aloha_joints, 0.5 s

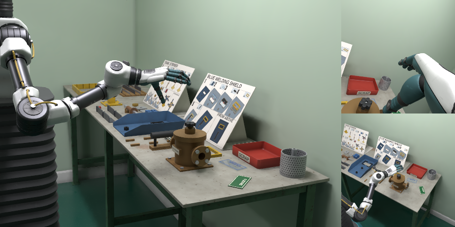R joints 1 51 117 -5 -46 70, 534 -429 295, 70 -6 -71, 63 -40 66, 96, tips 15 -12 123, 21 106 124, 4 106 125, -13 107 122, -28 104 102. Torso joints 365. Base. Camera -63 -1776 577, 38 89 -24, 92 -39 2
[0.010, 0.882, 2.046, -0.095, -0.802, 1.230, 1.00, 0.015, -0.012, 0.123, 0.021, 0.106, 0.124, 0.004, 0.106, 0.125, -0.013, 0.107, 0.122, -0.028, 0.104, 0.102, 0.365, 0.000, 0.000, 0.000]

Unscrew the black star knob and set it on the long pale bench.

[0.011, 0.732, 2.046, 0.008, -0.986, 1.577, 1.00, 0.015, -0.012, 0.123, 0.021, 0.106, 0.124, 0.004, 0.106, 0.125, -0.013, 0.107, 0.122, -0.028, 0.104, 0.102, 0.365, 0.000, 0.000, 0.000]
